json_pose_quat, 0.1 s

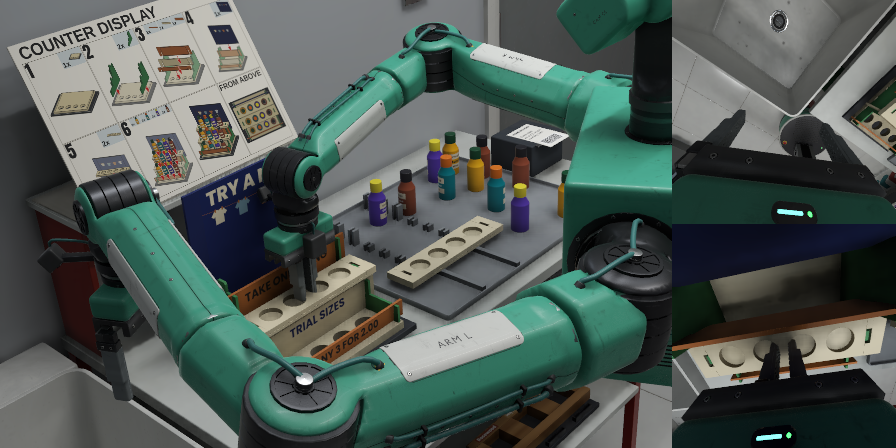R 582 -72 109, 0 1 -100, -43 -90 0, 13. L 617 344 259, 0 0 -100, 0 -100 0, 110. Base. Camera 35 1181 939, 32 -83 -46, -94 -32 -8
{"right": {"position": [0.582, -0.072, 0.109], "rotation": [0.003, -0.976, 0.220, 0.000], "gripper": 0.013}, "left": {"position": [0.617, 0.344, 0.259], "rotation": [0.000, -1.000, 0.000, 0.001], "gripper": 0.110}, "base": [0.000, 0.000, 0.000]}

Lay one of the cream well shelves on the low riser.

{"right": {"position": [0.582, -0.072, 0.102], "gripper": 0.001}}
